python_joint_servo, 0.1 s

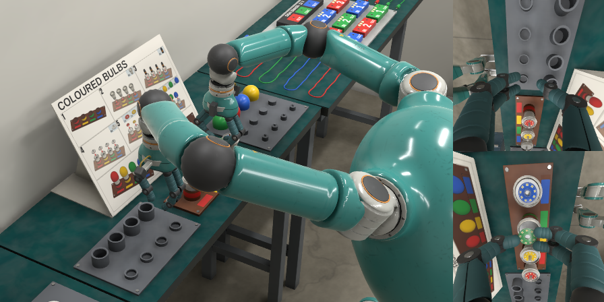R joints 119 48 -70 92 95 -96 -109, 535 -55 83, 3 0 -100, -100 1 -3, 18, tips 0 -21 130, 12 15 130, -12 13 130. L joints 148 73 -115 99 -64 77 45, 531 234 107, -1 0 -100, 100 -2 -1, 26, tips 0 22 146, 12 -21 147, -12 -21 146. Torso joints 349. Base. Camera -173 1337 1143, 36 -74 -57, -89 -45 2
right.servo_j([2.074, 0.839, -1.215, 1.603, 1.652, -1.669, -1.896])
right.gripper.move(0.018)
right.move_thumb(0.000, -0.021, 0.130)
right.move_index(0.012, 0.015, 0.130)
right.move_middle(-0.012, 0.013, 0.130)
left.servo_j([2.580, 1.276, -2.007, 1.720, -1.109, 1.348, 0.779])
left.gripper.move(0.026)
left.move_thumb(0.000, 0.022, 0.146)
left.move_index(0.012, -0.021, 0.147)
left.move_middle(-0.012, -0.021, 0.146)
torso.move(0.349)
base.move(0.000, 0.000, 0.000)

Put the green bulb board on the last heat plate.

right.servo_j([2.068, 0.837, -1.215, 1.606, 1.646, -1.661, -1.893])
right.gripper.move(0.003)
right.move_thumb(0.000, -0.018, 0.128)
right.move_index(0.012, 0.013, 0.130)
right.move_middle(-0.012, 0.012, 0.129)
left.servo_j([2.580, 1.277, -2.007, 1.720, -1.109, 1.348, 0.778])
left.move_index(0.012, -0.022, 0.147)
